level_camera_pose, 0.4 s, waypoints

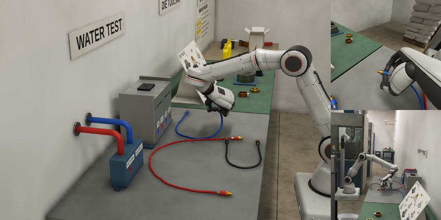R 238 712 1848, -6 87 49, 100 3 7, 1, tips 24 49 154, 27 80 156, 9 62 91, -14 58 81, -31 59 74. Base. Camera 777, -1 35 94, 100 2 0
R559678712494587549600503507001t500500500i500500500m500500500r500500500l500500500 B500500500

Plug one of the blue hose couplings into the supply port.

R556671688484587546596504527000t502514493i502486493m500502499r499503498l500500499
